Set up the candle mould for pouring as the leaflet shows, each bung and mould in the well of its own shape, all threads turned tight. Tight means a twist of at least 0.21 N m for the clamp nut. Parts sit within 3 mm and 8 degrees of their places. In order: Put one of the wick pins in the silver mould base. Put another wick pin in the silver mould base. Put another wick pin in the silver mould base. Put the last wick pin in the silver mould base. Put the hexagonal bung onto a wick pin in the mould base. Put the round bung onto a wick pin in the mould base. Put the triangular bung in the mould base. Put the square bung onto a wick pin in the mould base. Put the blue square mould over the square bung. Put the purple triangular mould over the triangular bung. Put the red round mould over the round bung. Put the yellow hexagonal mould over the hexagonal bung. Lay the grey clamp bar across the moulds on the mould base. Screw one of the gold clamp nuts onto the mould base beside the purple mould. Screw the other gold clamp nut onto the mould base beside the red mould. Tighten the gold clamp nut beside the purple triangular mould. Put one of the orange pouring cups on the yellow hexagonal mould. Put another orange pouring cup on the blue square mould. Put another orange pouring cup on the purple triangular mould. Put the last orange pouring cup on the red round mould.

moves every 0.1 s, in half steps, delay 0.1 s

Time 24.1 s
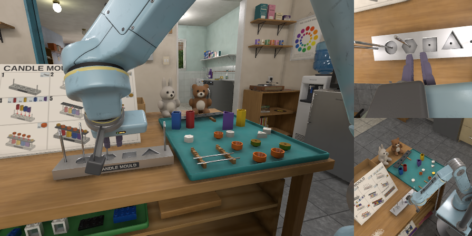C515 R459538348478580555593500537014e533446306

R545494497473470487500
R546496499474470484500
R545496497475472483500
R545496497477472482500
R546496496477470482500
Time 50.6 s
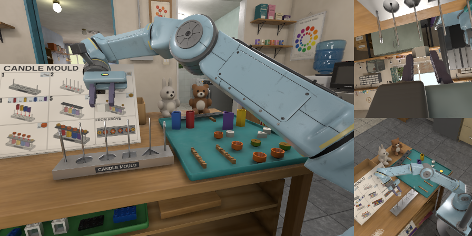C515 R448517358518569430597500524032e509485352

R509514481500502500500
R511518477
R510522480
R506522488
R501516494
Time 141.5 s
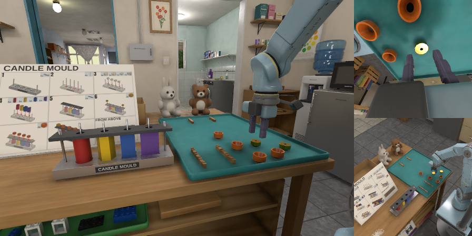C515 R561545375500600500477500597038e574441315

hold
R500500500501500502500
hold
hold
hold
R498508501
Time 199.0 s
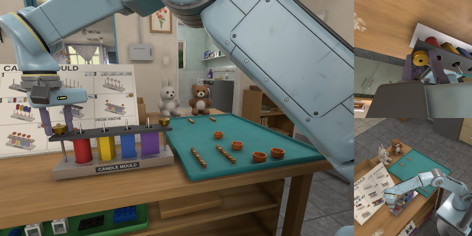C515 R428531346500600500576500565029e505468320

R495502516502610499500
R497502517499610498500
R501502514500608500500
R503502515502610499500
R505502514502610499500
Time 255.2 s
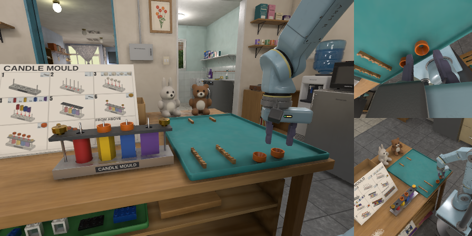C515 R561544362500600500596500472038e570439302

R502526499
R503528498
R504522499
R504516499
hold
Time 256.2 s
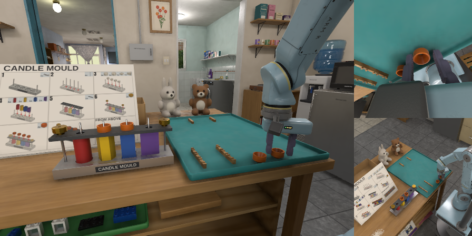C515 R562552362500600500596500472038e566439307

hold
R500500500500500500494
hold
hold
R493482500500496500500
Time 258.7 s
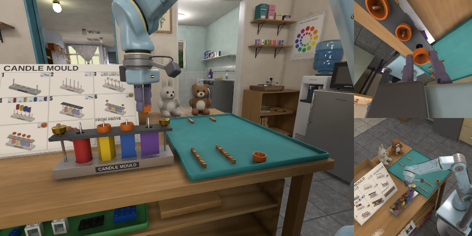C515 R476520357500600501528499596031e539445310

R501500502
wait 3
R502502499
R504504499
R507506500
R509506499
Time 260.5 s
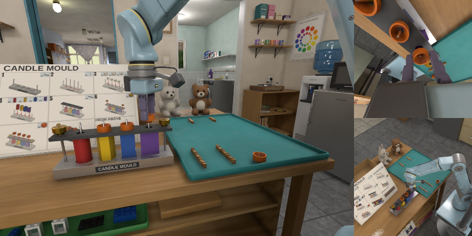C515 R478526357500600500529500596031e539445311

R500512500
R500512500
R499510498
R499508498
R500510500
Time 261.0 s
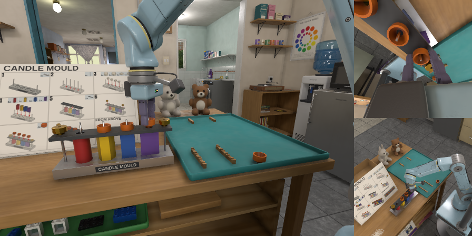C515 R478529357500600500529500596031e538446311

R500510500
R500508500
hold
hold
R500502500500500500510
R500502500500500500507
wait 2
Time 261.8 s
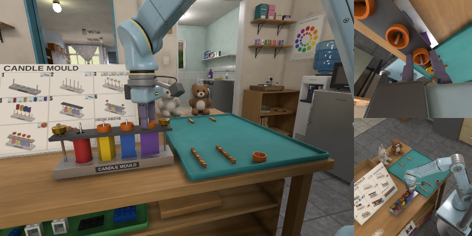C515 R478531357500600500529499596031e537446311

hold
hold
hold
hold
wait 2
R500484497
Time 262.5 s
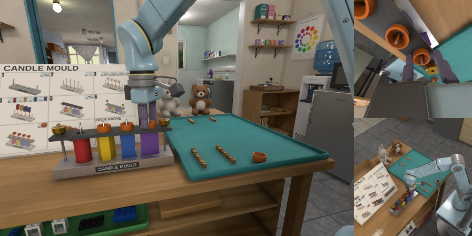C515 R478531357500600500529500596038e537446311

R502464496500502500500
R521444495500514500500
R542440497500528500500
R569466497500544500500
R592498498500556500500
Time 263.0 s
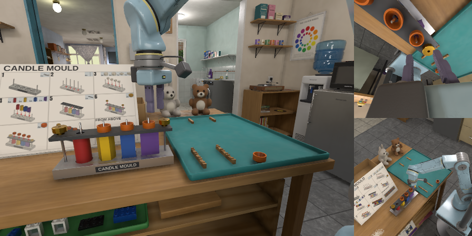C515 R485519356500600501543500590038e544443308

R602526498500560500500
R604540497500560500500
R604546497500558500500
R603546495500556500500
R594544496499554498500
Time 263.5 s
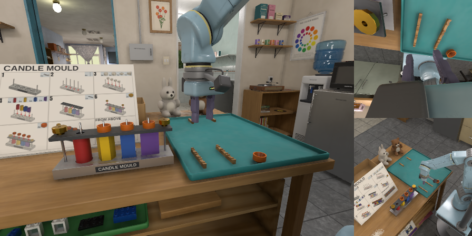C515 R513528356499600501584500554038e560439302

R591542496499550498500
R586540497500544500500
R585540498500540500500
R573536499499536498500
R565532498500530497500
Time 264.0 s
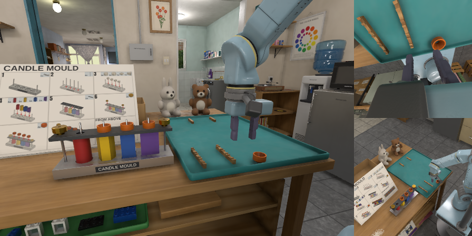C515 R537540355499600500599501513038e569439299

R548524498502522499500
R529514499500514500500
R513506501
R504502499
hold
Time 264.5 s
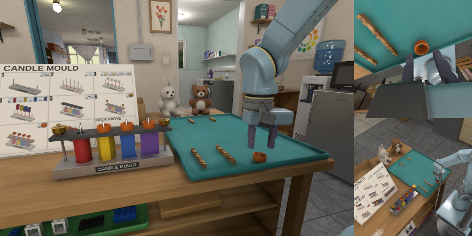C515 R546544355500600500600500498038e570439299

hold
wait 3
R500510500
R500518500
R501524502
R503528500
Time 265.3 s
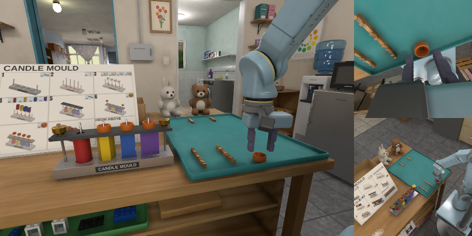C515 R546547355500600500600500498038e569439300

R503524500
R503516500
R503508500
hold
hold
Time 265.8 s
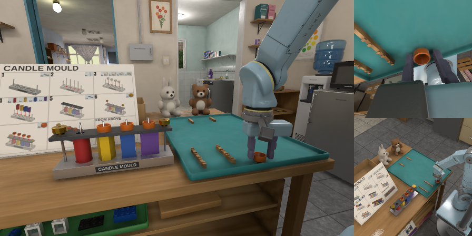C515 R547552355500600500600500498038e565439304

R500500500500500500490
hold
hold
R500500500500500500493
hold
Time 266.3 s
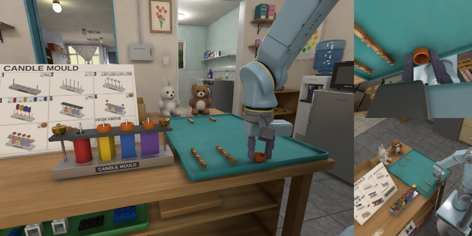C515 R547552355500600500600500498032e565439304

hold
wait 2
R490484500500502500500
R476466500500506500500
R444454501500512500500
R409448504500518500500
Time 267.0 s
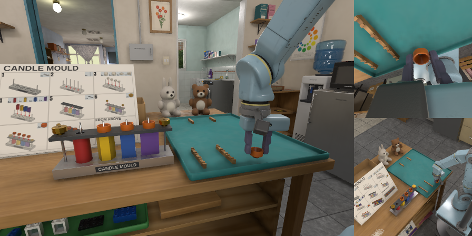C515 R543547355500600500600500494031e567439302

R394444503500522500500
R391442502500524500500
R391442502500524500500
R389444504500524500500
R388448502498524501500
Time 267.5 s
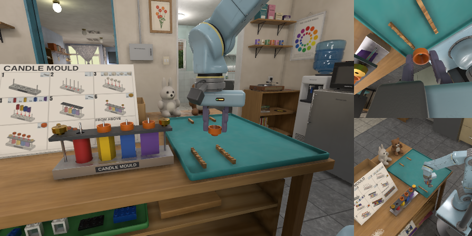C515 R514531355501600501596499473031e562439302

R386452503498524501500e440510516
R387458505501526502500
R386460503501526502500
R389468504500526500500
R392478504500524500500
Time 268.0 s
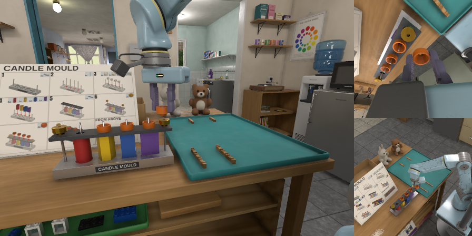C515 R483518356501600500587500451031e546442306

R396490503500522500500
R402498504501520502500
R405508505501518502500
R408514502500516500500
R412516502500514500500
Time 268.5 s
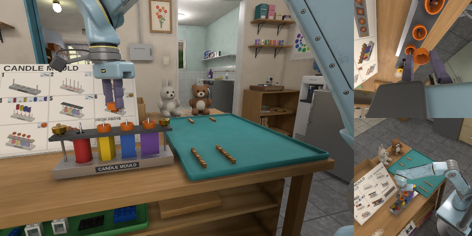C515 R456517356501600500576499435031e525451311

R421514503501514502500
R441510503500510503500
R464508501498506501500
R484502502
hold
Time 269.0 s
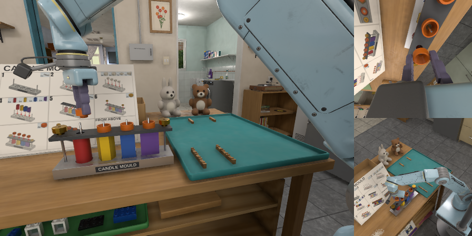C515 R440520356501600500569499427031e510461314

R500500500
hold
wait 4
R498504497
R495506494
R494508492
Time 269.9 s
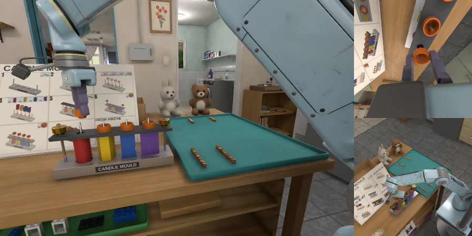C515 R439521356501600500569499428031e509462315

R495508494500502500500
R496508495
R499510498
R500512500
R500512500
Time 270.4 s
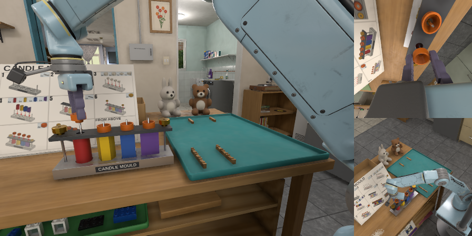C515 R438523354501600500568499427031e508462314

R499510498
R499510498
R498510501
R498510501
R500510500
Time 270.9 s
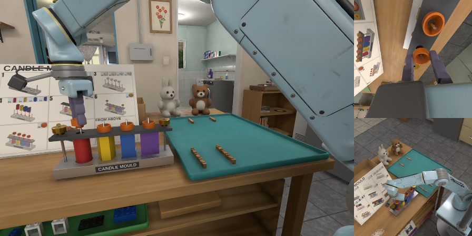C515 R438526354501600500568499427031e508463314

R499512498
R499512498
R500510500
R500508500
R500510500
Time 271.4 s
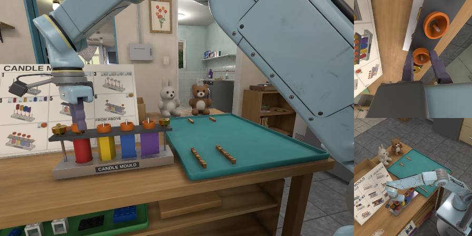C515 R438529354501600500568499427031e507463314

R500512500
R500508500
hold
hold
R500500500
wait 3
R500500500500500500510
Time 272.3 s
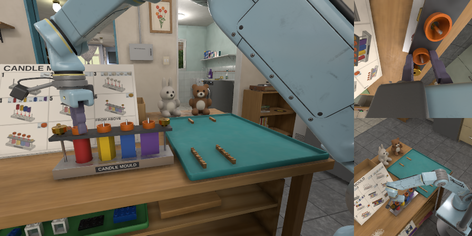C515 R438531354501600500568499427031e507464314

R500500500500500500507
hold
hold
R498496501
R498486504
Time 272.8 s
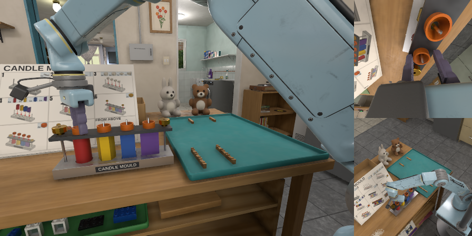C515 R438531354501600500568499427039e507464314

R498468504
R498444504
R498430501500500500533
R500430500
R500442500
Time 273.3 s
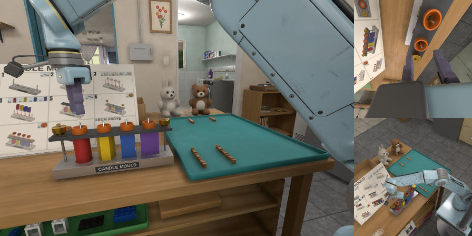C515 R437518355501600500568499427041e508463314

R500462500
R500478500
hold
hold
hold
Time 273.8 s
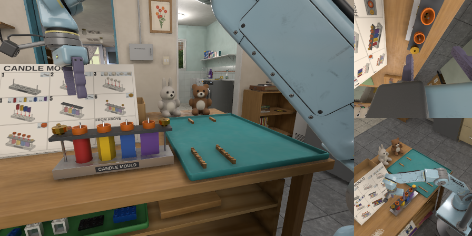C515 R437510355501600500568499427072e508463315

hold
hold
hold
hold
hold
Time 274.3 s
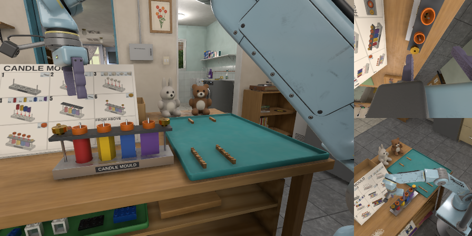C515 R437510355501600500568499427072e508463315

hold
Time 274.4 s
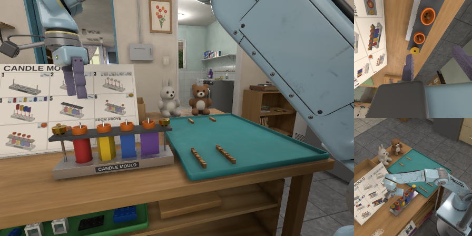C515 R437510355501600500568499427072e508463315

hold
hold
hold
hold
hold
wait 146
done
